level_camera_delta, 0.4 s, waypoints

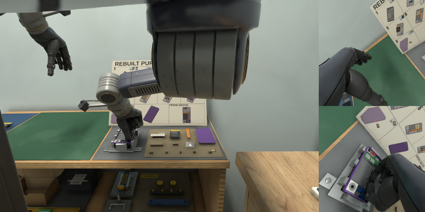R -111 338 678, 19 98 -2, 5 1 100, 0, tips 17 35 106, 19 55 107, 7 44 66, -10 42 59, -22 41 54. L -328 91 699, 0 100 0, -5 0 -100, 96, tips 15 12 123, 21 -106 124, 4 -106 125, -13 -107 122, -28 -104 102. Base. Camera 362, -1 31 95, 100 3 0

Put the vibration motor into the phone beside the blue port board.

R498501499500500501500t501505498i500497499m500501498r500500500l500500499 L500500500500500500500 B500500500
